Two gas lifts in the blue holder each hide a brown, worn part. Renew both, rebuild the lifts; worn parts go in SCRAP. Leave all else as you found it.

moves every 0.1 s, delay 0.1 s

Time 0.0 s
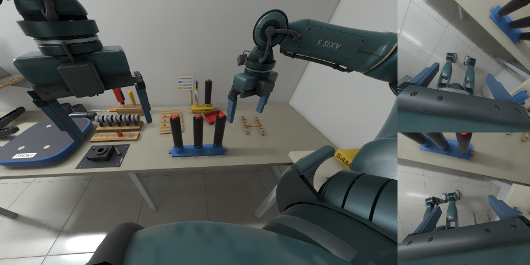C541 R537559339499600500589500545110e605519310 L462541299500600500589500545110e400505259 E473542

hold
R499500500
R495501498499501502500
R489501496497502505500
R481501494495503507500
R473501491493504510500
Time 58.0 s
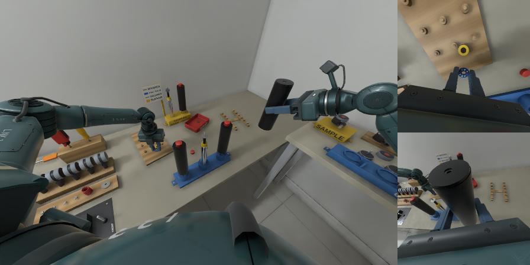C543 R561560348441550564574500568049e621570253 L446637362500600500600500501024e401548311 E515543

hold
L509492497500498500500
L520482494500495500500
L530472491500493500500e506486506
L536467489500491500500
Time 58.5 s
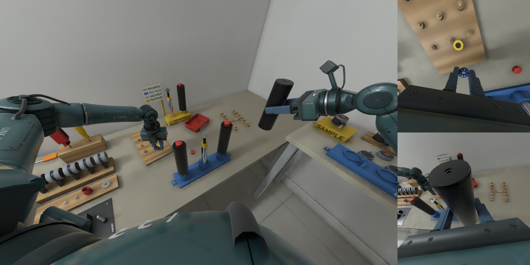C543 R561560348442550564574500568049e621570253 L452631361500600500600500506024e402546312 E515543

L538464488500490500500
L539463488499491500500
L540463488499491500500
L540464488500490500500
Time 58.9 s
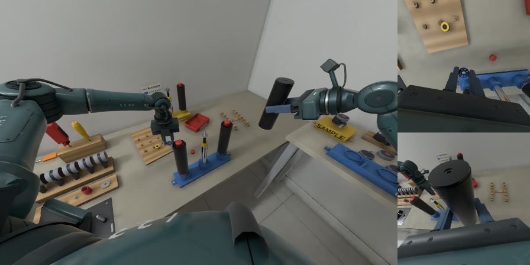C543 R561559348441550564574500568049e621570253 L469615355500600500598500520024e406539316 E515543

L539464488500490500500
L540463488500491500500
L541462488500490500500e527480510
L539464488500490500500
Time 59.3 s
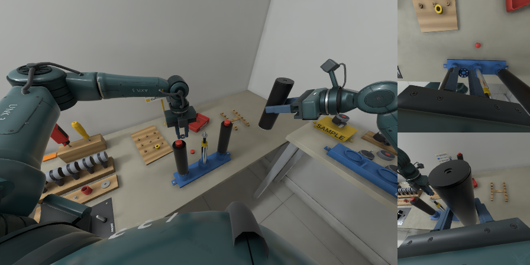C543 R561560348442550564574500567049e621570253 L486598350499600500594501535024e416533320 E515543

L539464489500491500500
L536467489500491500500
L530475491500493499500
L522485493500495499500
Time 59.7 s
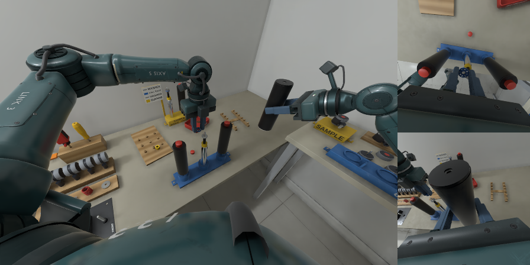C543 R561561348442550564574500567049e620570253 L502584345499600500588501548024e429526324 E515543

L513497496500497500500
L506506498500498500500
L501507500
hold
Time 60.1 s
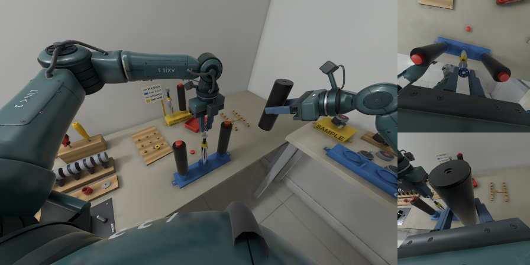C543 R561560348441550564574500568049e621570253 L507584343500600500586501552024e434524325 E515543

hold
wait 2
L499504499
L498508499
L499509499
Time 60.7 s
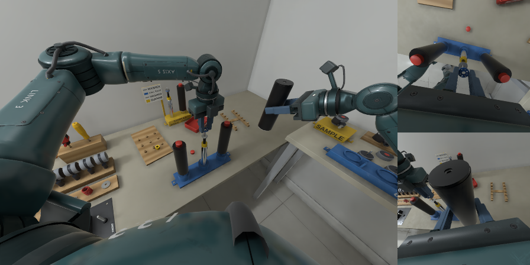C543 R561560348441550564574500568049e621570253 L507584343500600500586500551024e434525325 E515543

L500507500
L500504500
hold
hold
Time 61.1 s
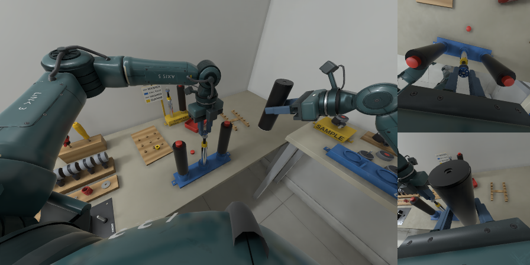C543 R561560348442550564574500568049e621570253 L507588343500600500586500551024e434526325 E515543

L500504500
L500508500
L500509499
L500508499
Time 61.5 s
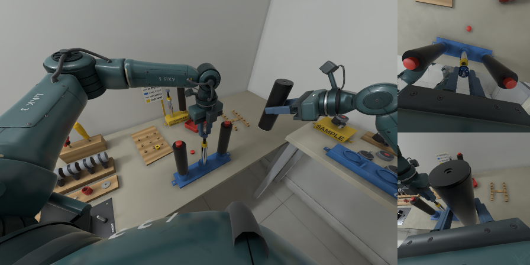C543 R561560348442550564574500568049e621570253 L507590343500600500586500551024e434527325 E515543

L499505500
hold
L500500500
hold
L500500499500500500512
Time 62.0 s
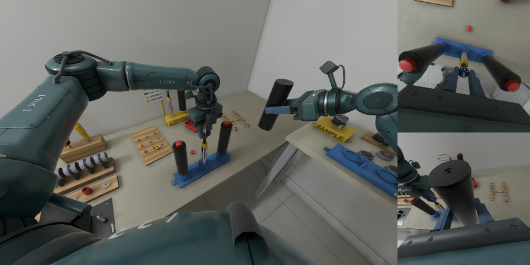C543 R561560348442550564574500568049e621570253 L507592343500600500586500551024e434528325 E515543

hold
hold
hold
L500498501
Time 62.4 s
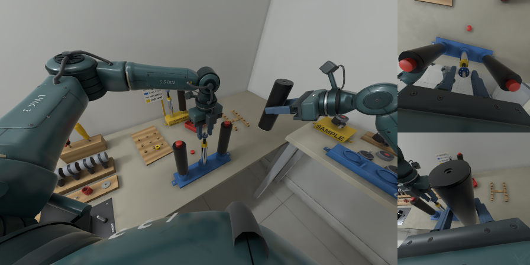C543 R561560348441550564574500568049e621570253 L507592343500600500586500551036e434529325 E515543

L499489502
L498481503500499500500e499488498
L494485510500496500500
R498499499 L490495516500493500500
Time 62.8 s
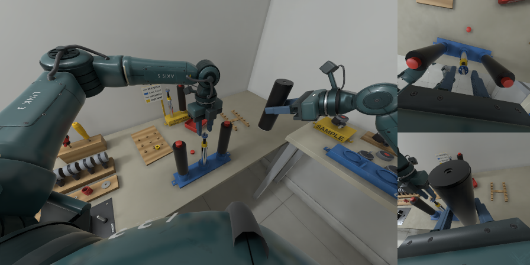C543 R561560348441550564574500568049e621570253 L506586345500600500585500553036e434526325 E515543

R489499500 L488513519500490500500
R477499499 L488529519500487500500
R464499498 L488542518500485500500
R455499498 L489549516500484500500
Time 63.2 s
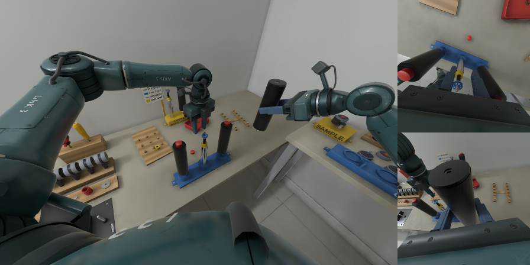C543 R555561348442550564574500567049e619571255 L501594353500600499575500566036e432529325 E515543

R450498498 L490552515501483500500
R450498498 L491552515501483500500
R449498498501500501500 L490552515500484500500
R449498498 L490551515500484500500
